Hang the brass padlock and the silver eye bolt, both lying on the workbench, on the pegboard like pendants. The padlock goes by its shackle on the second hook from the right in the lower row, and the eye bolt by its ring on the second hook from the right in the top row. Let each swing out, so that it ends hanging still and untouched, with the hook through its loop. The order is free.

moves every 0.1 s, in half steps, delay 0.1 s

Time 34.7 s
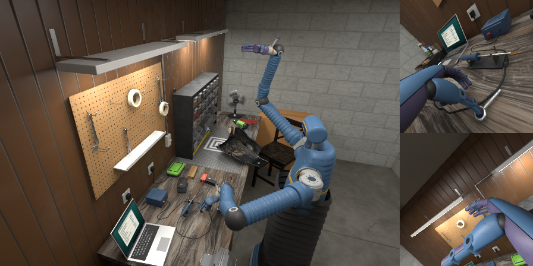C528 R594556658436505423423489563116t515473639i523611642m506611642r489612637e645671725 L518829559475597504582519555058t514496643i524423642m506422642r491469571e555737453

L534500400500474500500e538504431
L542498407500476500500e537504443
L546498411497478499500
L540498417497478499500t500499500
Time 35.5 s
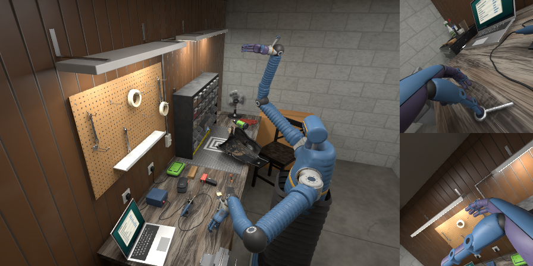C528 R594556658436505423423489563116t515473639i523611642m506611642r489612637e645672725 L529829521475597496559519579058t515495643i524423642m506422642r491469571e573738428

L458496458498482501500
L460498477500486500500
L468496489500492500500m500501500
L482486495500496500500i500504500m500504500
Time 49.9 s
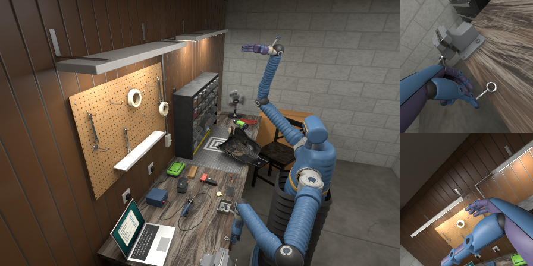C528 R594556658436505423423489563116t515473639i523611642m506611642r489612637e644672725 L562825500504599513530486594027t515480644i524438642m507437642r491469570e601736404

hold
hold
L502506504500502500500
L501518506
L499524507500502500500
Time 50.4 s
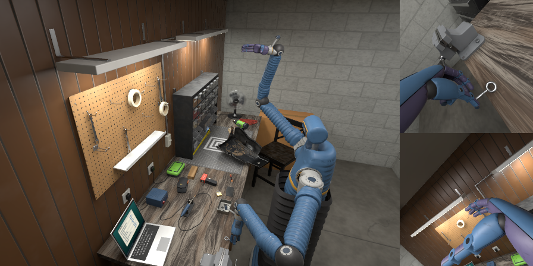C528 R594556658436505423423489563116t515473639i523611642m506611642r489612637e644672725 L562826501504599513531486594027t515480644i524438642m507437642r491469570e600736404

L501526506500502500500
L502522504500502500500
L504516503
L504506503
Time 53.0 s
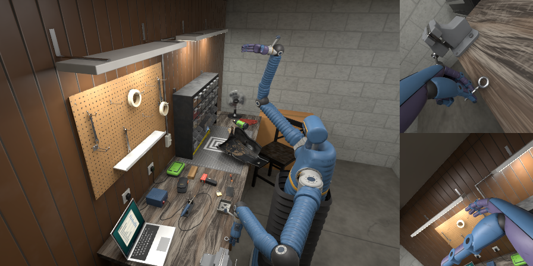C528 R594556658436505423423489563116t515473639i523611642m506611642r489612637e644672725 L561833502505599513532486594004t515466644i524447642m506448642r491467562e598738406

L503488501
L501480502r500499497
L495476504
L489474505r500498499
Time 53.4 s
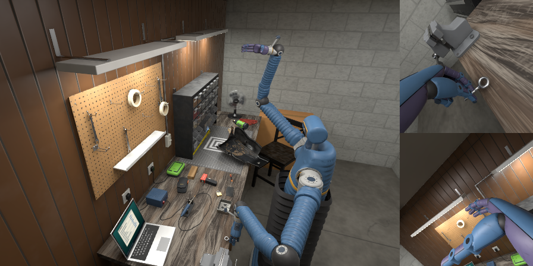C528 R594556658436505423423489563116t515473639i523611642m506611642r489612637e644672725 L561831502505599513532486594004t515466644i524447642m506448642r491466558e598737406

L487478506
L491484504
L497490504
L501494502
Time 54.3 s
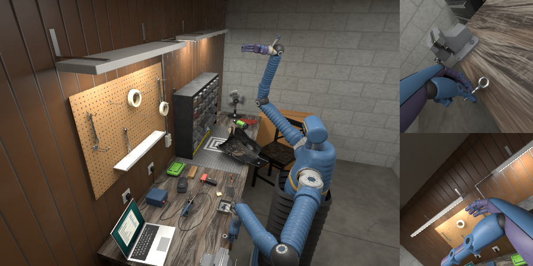C528 R594556658436505423423489563116t515473639i523611642m506611642r489612637e644672725 L558826504504599513533486593004t515466644i523447642m506448642r491464558e596736407

L472438538503504510500e472482520
L465426548502506513500e462474527
L461418552502506513500
L459416553502508513500
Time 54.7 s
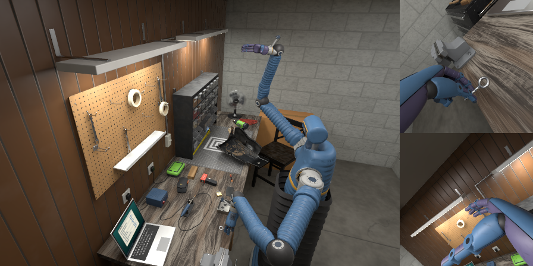C528 R594556658436505423423489563116t515473639i523611642m506611642r489612637e644672725 L550812512497599514538488592004t515466644i523447642m506448642r491464558e589732412

L458414551502508513500
L462418549502506513500
L465426543501506511500
L472438538502506508500
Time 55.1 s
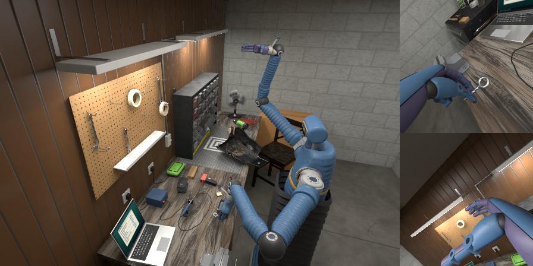C528 R594556658436505423423489563116t515473639i523611642m506611642r489612637e644672725 L541796523489598516543490590004t515466644i523447642m506448642r491464558e582727418

L479450530502504508500e478476524
L486462522501502506500e483480519
L492472515500502504500
L495482509t500488499
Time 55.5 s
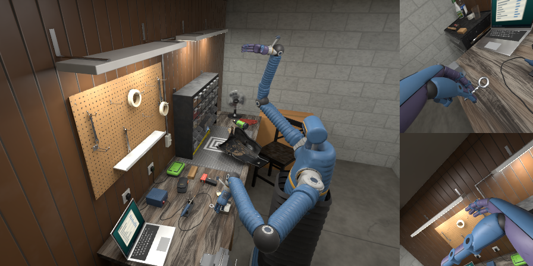C528 R594556658436505423423489563116t515473639i523611642m506611642r489612637e644672725 L536787528486598516546492588004t515466644i523447642m506448642r491464558e579724422

L500492504501500502500
hold
hold
L497484508501502502500
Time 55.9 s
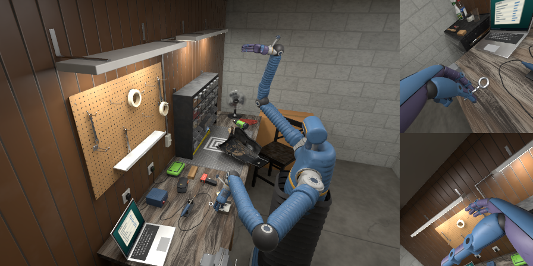C528 R594556658436505423423489563116t515473639i523611642m506611642r489612637e644672725 L535786529485597517546492588004t514466644i523447642m506448642r491464558e579724422

L488468517500502504500
L478450528502504508500
L471438541503506510500
L463424549502506513500e470466539
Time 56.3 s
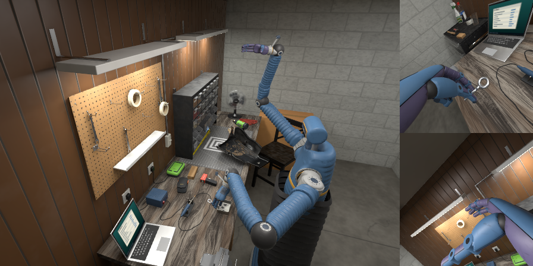C528 R594556658436505423423489563116t515473639i523611642m506611642r489612637e644672725 L531778533481597518549493587004t514466644i523447642m506448642r491464558e575721426

L459414553502506513500
L458410556502508513500
L457410554502508514500
L457410554503508516500e473462546
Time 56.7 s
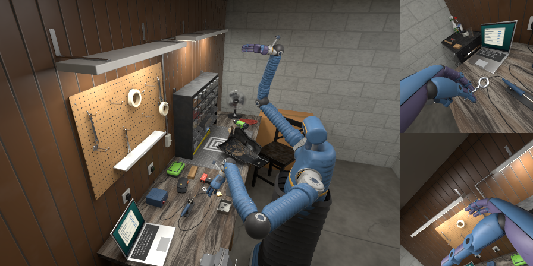C528 R594556658436505423423489563116t515473639i523611642m506611642r489612637e644672724 L521761544474594520553497584004t514466644i523447642m506448642r491464558e569713435

L459412553502508514500e475460545
L457410554502508514500e476462547
L457412554502506514500e475468550
L457412554502506514500e479464548
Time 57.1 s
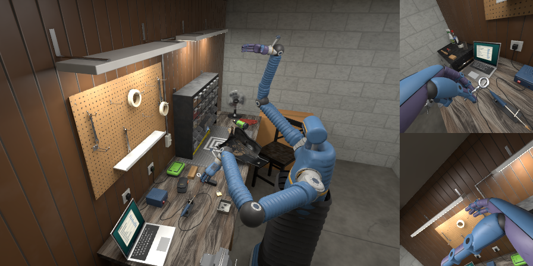C528 R594556658436505423423489563116t515473639i523611642m506611642r489612637e645672725 L511743556466591523558501581004t514466644i523447642m506448642r491464558e564705444

L457412554503508516500e481464549
L456412552503508516500e483466548
L458412551502508514500e483468548
L458410551502508514500e484468550
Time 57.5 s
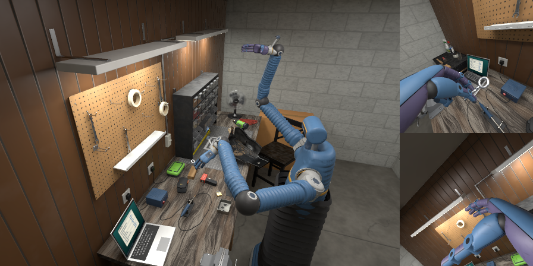C528 R594556658436505423423489563116t515473639i523611642m506611642r489612637e645672725 L500724567459587527562506578004t514466644i523447642m506448642r491464558e561697454

L457410554503508516500e485468552
L457414554503508516500e487466553
L458412551503506516500
L458412551502506514500
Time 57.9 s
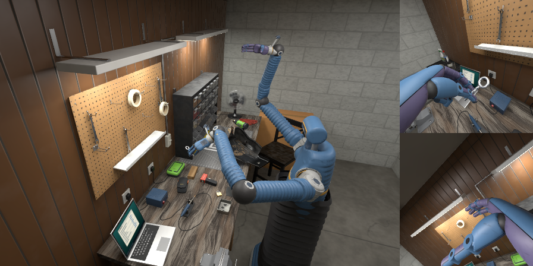C528 R594556658436505423423489563116t515473639i523611642m506611642r489612637e645672725 L490706579452582530566511574004t514466644i523447642m506448642r491464558e558689464

L456412552502508514500e491468555
L456412552503508516500
L457412549503508516500
L457414549503508516500e493474559
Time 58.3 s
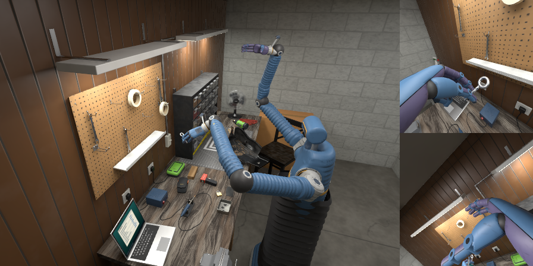C528 R594556658436505423423489563116t515473639i523611642m506611642r489612637e645672725 L480688591446577534568517571004t514466644i523447642m506448642r491464558e557682475

L455412550503508516500e495470560
L456410552503508516500e495472564
L458412551502506514500e496476566
L457414549503506516500e497478568
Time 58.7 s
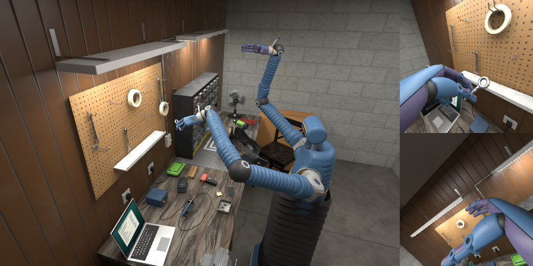C528 R594556658436505423423489563116t515473639i523611642m506611642r489612637e645672725 L469669602440571538570523567004t514466644i523447642m506448643r491464558e556675488

L455412550503508516500e499478567
L455412550503508516500e501478571
L456412548503508516500e501480572
L457418545502506514500e503484576
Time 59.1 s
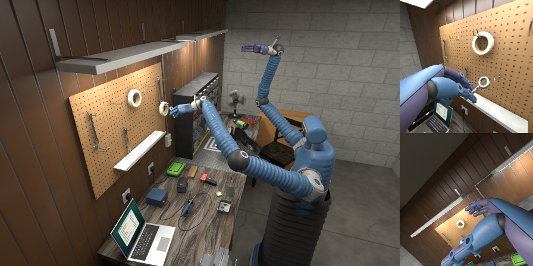C528 R594556659436505423423489563116t515473639i523611642m506611642r489612637e645672725 L459651614436564543571529564004t514466644i523447642m506447643r491464558e557670502

L459422544504506513500e504486578
L465430539503506512500e506488573
L469436533503504512500e507490570
L470438530503504510500e509490574
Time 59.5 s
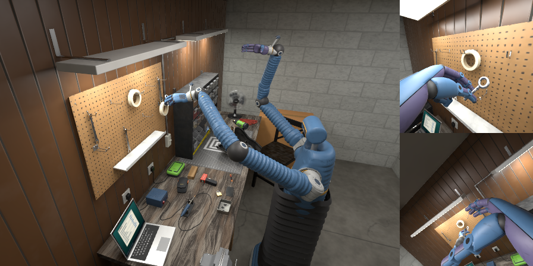C528 R594556659436505423423489563116t515473639i523611642m506611642r489612637e645672725 L450635624433558546572534561004t514466644i523447642m506447643r491464558e559666517

L472442529503504510500e511492574
L474446525503504510500e510494573
L477452522e513496574
L482460518503502505500e513496565
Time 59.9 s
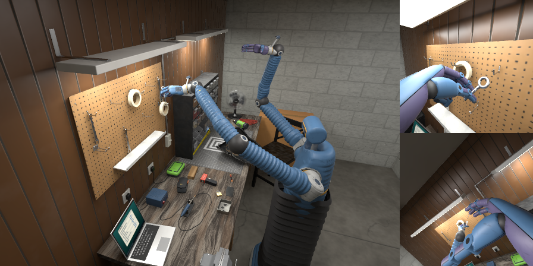C528 R594556659436505423423489563116t515473639i523611642m506611642r489612637e645671724 L444624631432554549572537559004t514466644i523447642m506447643r491464558e562663531

L489474510
L496488500502500504500
Lt502488499m499508496
hold
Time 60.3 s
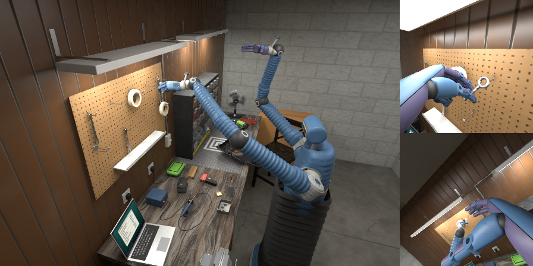C528 R594556659436505423423489563116t515473639i523611642m506611642r489612637e644671724 L441620634431552550571538559004t514466644i523447642m506447643r491464558e563662536

L502496495
hold
hold
hold
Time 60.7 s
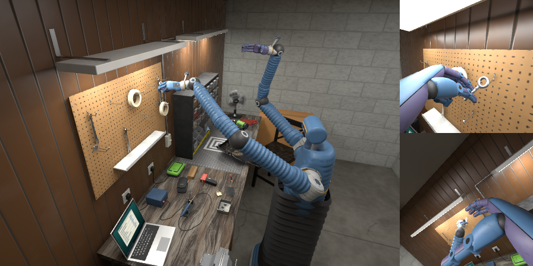C528 R594556659436505423423489563116t515473639i523611642m506611642r489612637e645671725 L441619633431552550571538559004t515466644i523447642m506448642r491464558e563662536

hold
L503496492
L501496488
hold
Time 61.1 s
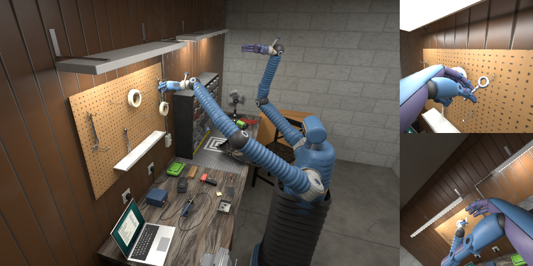C528 R594556659436505423423489563116t515473639i523611642m506611642r489612637e645671724 L441619633431552550571539559004t515466644i523447642m506448642r491464558e563662535

hold
hold
hold
L496490500
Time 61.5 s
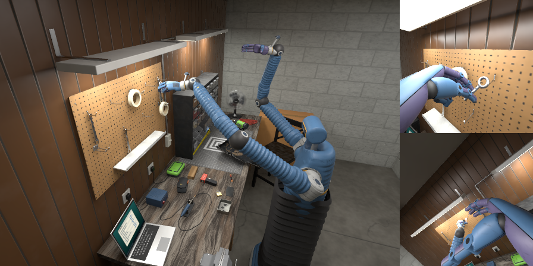C528 R594556659436505423423489563116t515473639i523611642m506611642r489612637e645671725 L441619633431552550571538559004t515466644i523447642m506448642r491464558e563662535

L487484504499498498500
L481486507
L481492507
L483496501
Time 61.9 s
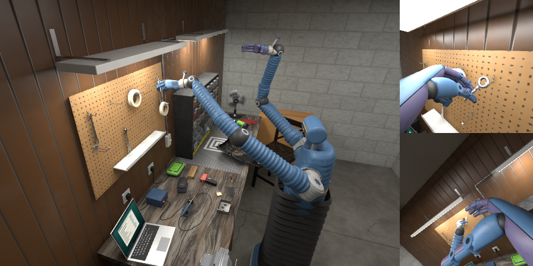C528 R594556659436505423423489563116t515473639i523611642m506611642r489612637e645671725 L438618635431553549571538559004t515466644i523447642m506448642r491464558e566662546

L488498497
L496498495
hold
L504496494
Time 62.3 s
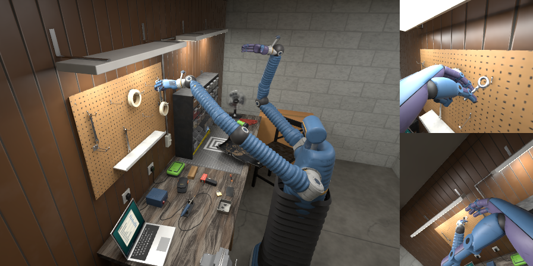C528 R594556659436505423423489563116t515473639i523611642m506611642r489612637e644671724 L435618636431553549571538559004t515466644i523447642m506448642r491464558e566663550

Lt500488499m500507496
hold
hold
hold
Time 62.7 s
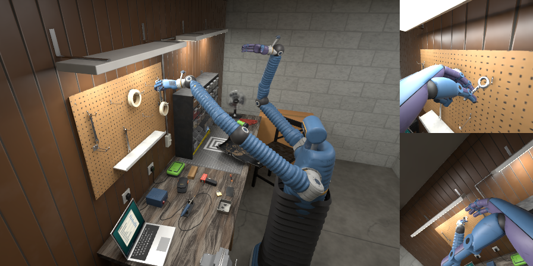C528 R594556659436505423423489563116t515473639i523611642m506611642r489612637e645671724 L435618636431553549571538559004t514466644i523447642m506448642r491464558e567663550

hold
L505498491
hold
hold
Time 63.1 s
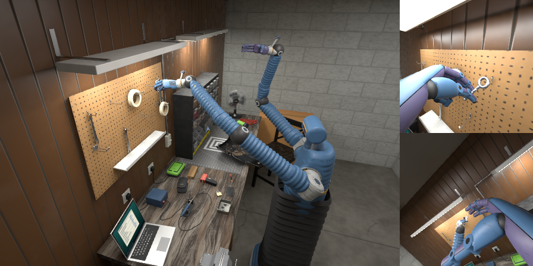C528 R594556659436505423423489563116t515473639i523611642m506611642r489612637e644671724 L435618636431553549571538559004t514466644i523447642m506448642r491464558e566663549

hold
hold
L502500495500498500500
L499504494
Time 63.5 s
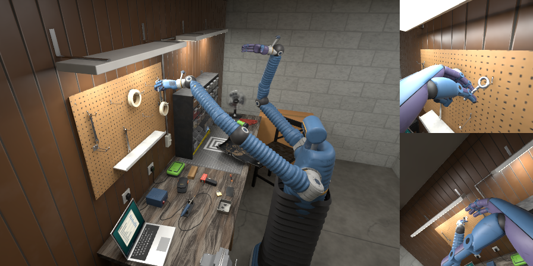C528 R594556659436505423423489563116t515473639i523611642m506611642r489612637e645671724 L435618635430553549571538560004t514466644i523447642m506448642r491464558e566663550

L497508495
L497508495
L498508496
L500508496
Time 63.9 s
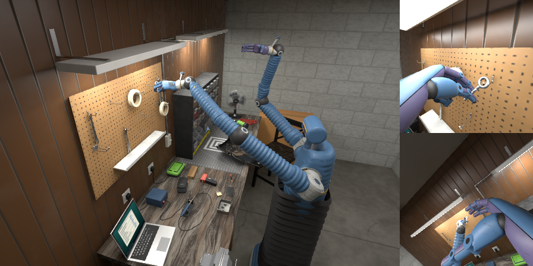C528 R594556659436505423423489563116t515473639i523611642m506611642r489612637e644671724 L433620636430553548570538560004t514466644i523447642m506448642r491464558e566664550

L501510497
L498510496
L498510496501500502500
L498510496504500505500
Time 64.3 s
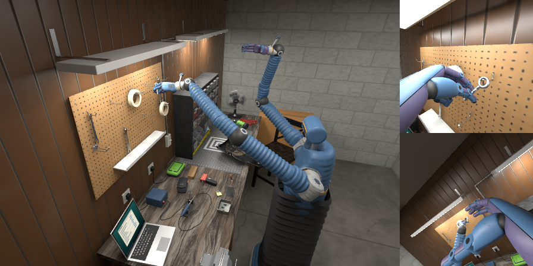C528 R594556659436505423423489563116t515473639i523611642m506611642r489612637e645671724 L432623636430553548570538560004t514466644i523447642m506448642r491464558e564665549

L496508497506500508500
L496506497507500510500
L497504499509500509500
L497504499511498508500
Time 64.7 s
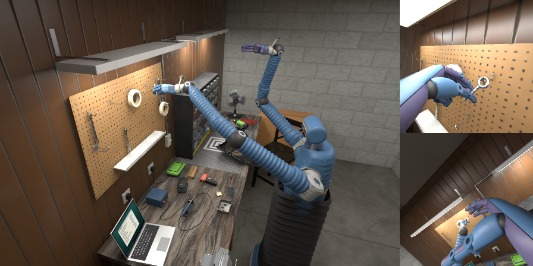C528 R594556659436505423423489563116t515473639i523611642m506611642r489612637e645671724 L431625637427546551568540562004t514466644i523447642m506448642r491464558e562668544

L497504504513496509500
L497504504515494508500
L495504504515494508500e500512522
L495504504515494508500
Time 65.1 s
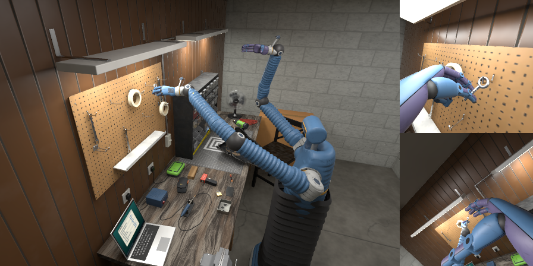C528 R594556659436505423423489563116t515473639i523611642m506611642r489612637e645671724 L429626638422536552563537568004t514466644i523447642m506448642r491464558e561669544

L495504504519492507500
L495506504521490503500
L495504507521488503500
L495504509524486504500
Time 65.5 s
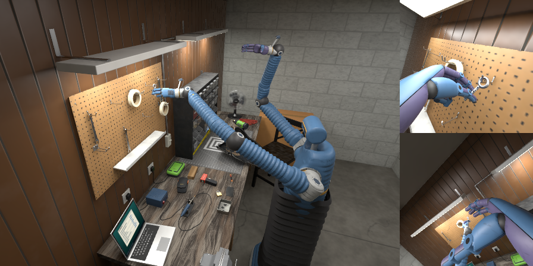C528 R594556659436505423423489563116t515473639i523611642m506611642r489612637e645671724 L427627640418526551557529577004t514466644i523447642m506448642r491464558e561672549

L499504512524486504500
L497506508523488502500
L498506505520490504500
L498506501516492506500
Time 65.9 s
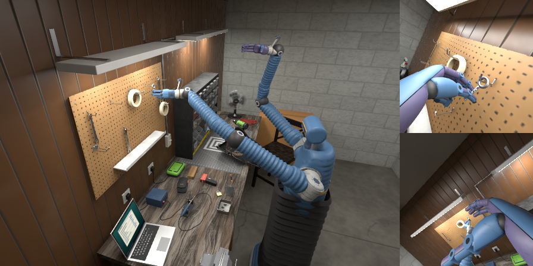C528 R594556659436505423423489563116t515473639i523611642m506611642r489612637e645671724 L425628643413516547549517586004t514466644i523447642m506448642r491464558e563674559

L499502498512496507500
L498500496510496506500
L503500496
hold
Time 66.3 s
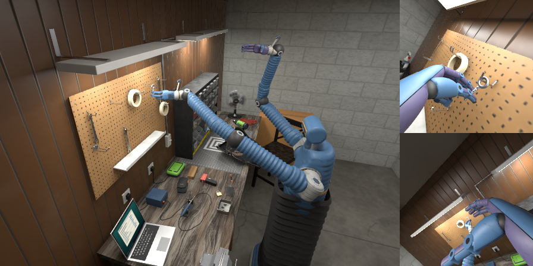C528 R594556658436505423423489563116t515473639i523611642m506611642r489612637e644671724 L424628644411509545546513588004t514466644i523447642m506448642r491464558e563676562

hold
hold
L504498494
hold
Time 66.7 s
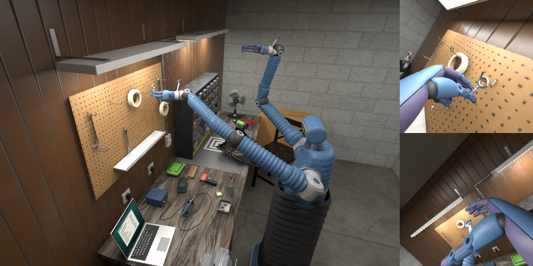C528 R594556659436505423423489563116t515473639i523611642m506611642r489612637e645671724 L425628644411509545546513588004t514466644i523447642m506448642r491464558e563676562

Lt501494500i500503499m500504498
Lt500499500i500501500m500501500
Lt500501500i500499500m500499500
hold
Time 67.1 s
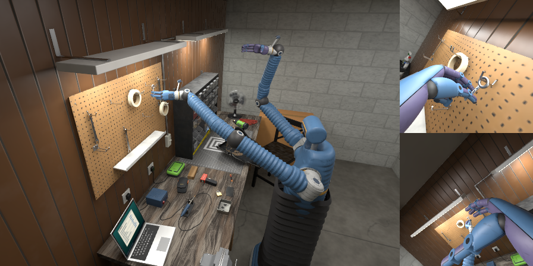C528 R594556659436505423423489563116t515473639i523611642m506611642r489612637e644671724 L424628644411509545546513588006t514468644i524446643m506446643r491464558e563676562

Lt500501500i500499499m500499499
Li500499499
Lt500505501i500495500m500495500r500500501
Lt500511500i500492500m500492500r500502505
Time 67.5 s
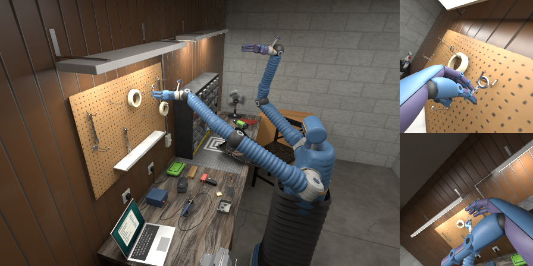C528 R594556659436505423423489563116t515473639i523611642m506611642r489612637e644671724 L424628644411509545546513588011t514470644i524443642m506444642r491464558e563676562

Lt501513500i500490500m500490500r500504508
Li500494500m500494500r500503508
Li500498500r500502506
Lt500501500r500501504
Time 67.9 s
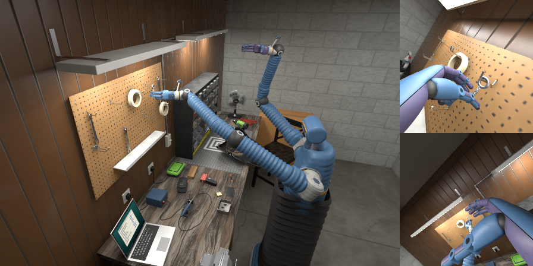C528 R594556659436505423423489563116t515473639i523611642m506611642r489612637e644671724 L424628644411509545546513588033t515482644i524434642m506435642r491468568e563676562

hold
hold
L516498488
L529500482
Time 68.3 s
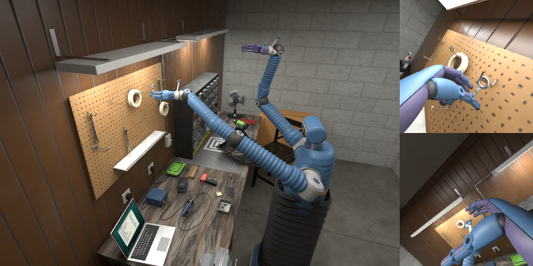C528 R594556659436505423423489563116t515473639i523611642m506611642r489612637e644671724 L425629644411509545546513588033t515482644i524435642m506435642r491469570e563676559

L538500473e481490436
L549504472e482488431
L567514468e479492415
L580530468499502498500t500498500i500501500m500502500e478500407
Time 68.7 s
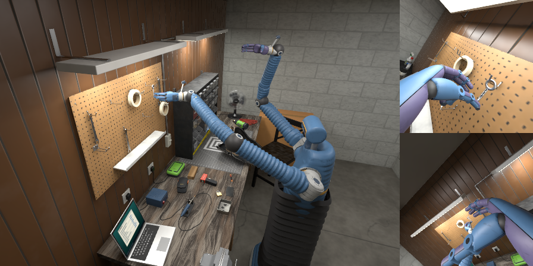C528 R594556658436505423423489563116t515473639i523611642m506611642r489612637e644671724 L436631639411508545546513588033t515482644i524435642m506435642r491469570e558673540

L584544467496504497500t500495500i500505500m500505500e479506401
L582556467492506497500i500508500m500505500e482510407
L569572469485510496500t500495500i500505500m500505500e484518410
L554586474480514494500t500495500i500505500m500505500e485524418
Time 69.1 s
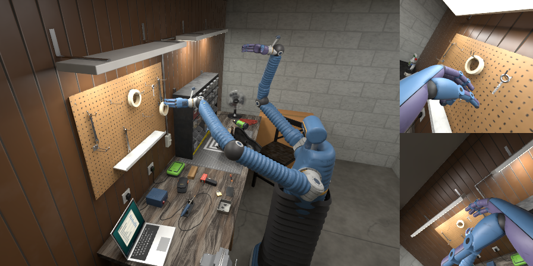C528 R594556659436505423423489563116t515473639i523611642m506611642r489612637e645671725 L452643633413512548549517585021t515477644i524442642m506441642r491469570e554674518

L544594477476516492500t500495500e486528425
L541596478474518492500m500502499e489528430
L539596479474518492500t501487500i499506498m500506497r500499498e491528435
L539598479474518492500t500501500i499500500m501500500r500500501e494528441
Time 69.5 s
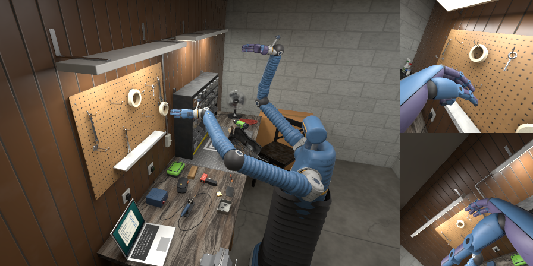C528 R594556659436505423423489563116t515473639i523611642m506611642r489612637e645672725 L461665629420525554560529575008t515469645i524446642m506446641r491469569e553678502

L539596479474518492500t500503500i500499501m500499501r500500501e496526444
L539594479474518492500e496526449
L539594479474518492500e497524453
L539594479474516492500e499524456
